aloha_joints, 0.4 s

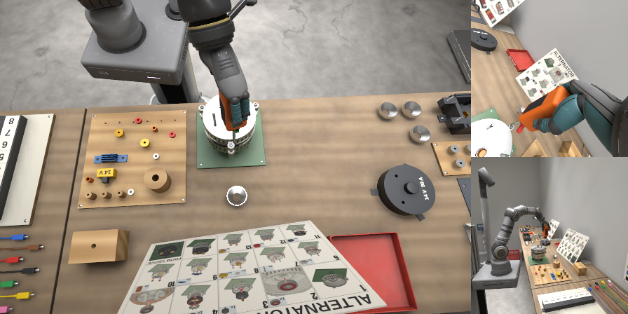R joints -22 18 36 82 -33 54 40, 408 381 295, -1 0 -100, 90 44 -1, 36, tips 15 14 104, 18 62 105, 4 63 105. Torso joints 571. Base. Camera 642 403 674, -35 -2 -94, -10 100 1
[-0.389, 0.310, 0.627, 1.427, -0.572, 0.935, 0.705, 0.44, 0.015, 0.014, 0.104, 0.018, 0.062, 0.105, 0.004, 0.063, 0.105, 0.571, 0.000, 0.000, 0.000]

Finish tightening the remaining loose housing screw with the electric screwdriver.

[-0.450, 0.316, 0.635, 1.249, -0.576, 1.123, 0.707, 0.26, 0.017, 0.048, 0.092, 0.017, 0.040, 0.098, 0.004, 0.050, 0.101, 0.571, 0.000, 0.000, 0.000]
